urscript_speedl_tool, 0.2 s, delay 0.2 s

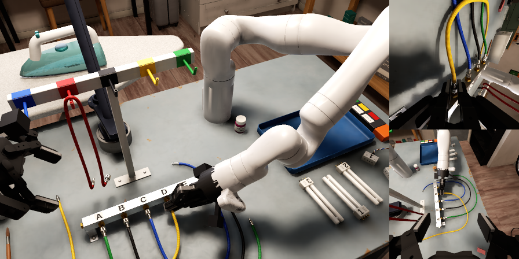R -226 436 302, 65 75 15, 22 1 -98, 85. L -52 727 430, -78 62 -7, -59 -76 -27, 12. Camera 779, 0 73 68, 100 1 0

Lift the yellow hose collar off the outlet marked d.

speedl(in_tool([-0.001, 0.000, 0.000, 0.00, 0.00, 0.00]), a=5) # right
rq_move(0) # right
speedl(in_tool([0.000, 0.012, 0.002, 0.68, 0.00, -0.17]), a=5) # left
rq_move(234) # left
